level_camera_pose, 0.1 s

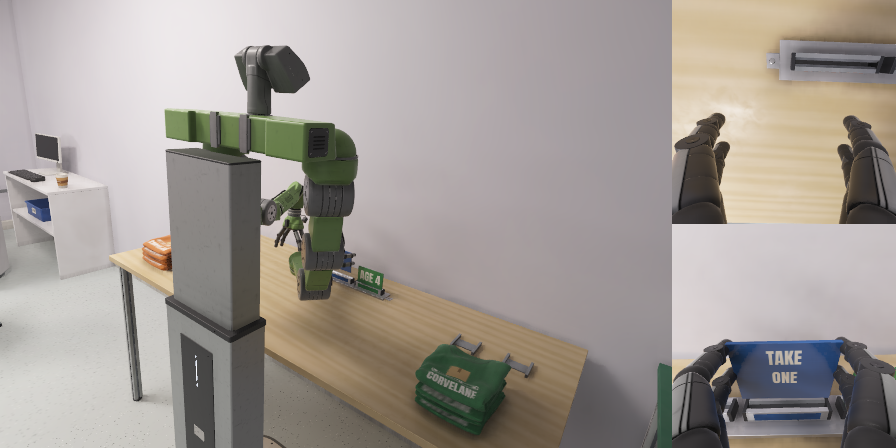R 55 612 1589, 61 12 78, 79 0 -62, 113, tips 19 -64 148, 18 64 148, -18 65 148, -18 -64 148. L -162 626 1674, -6 99 -8, 79 0 -61, 126, tips 19 74 147, 18 -74 147, -18 -74 147, -18 74 147. Base. Camera 733, 2 29 96, 100 -6 0
R514653647561512578579500438113t500500500i500500500m500500500r500500500 L460656668494599492579500439126t500500500i500500500m500500500r500500500 B500500500

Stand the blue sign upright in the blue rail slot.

R514654648561511579579500439098t500529502i500457500m500456501r500543501 L459657669t500499500m500501501r500499500
